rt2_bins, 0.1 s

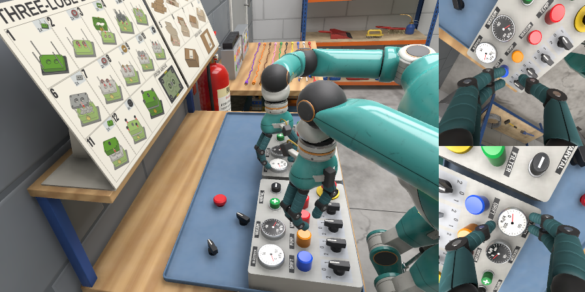R 475 49 909, -7 14 -99, 90 43 0, 56, tips 0 -36 145, 12 37 147, -12 36 146. L 410 339 988, 0 0 -100, -79 -62 0, 21, tips 0 20 145, 12 -18 147, -12 -19 147. Base. Camera 460 786 1435, 20 -82 -54, -98 -19 -8

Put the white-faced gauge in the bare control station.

0 132 130 130 124 126 128 128 128 128 128 128 128 128 128 128 128 128 128 128 128 128 128 212 128 128 128 128 128 128 128 128 128 128 128 128
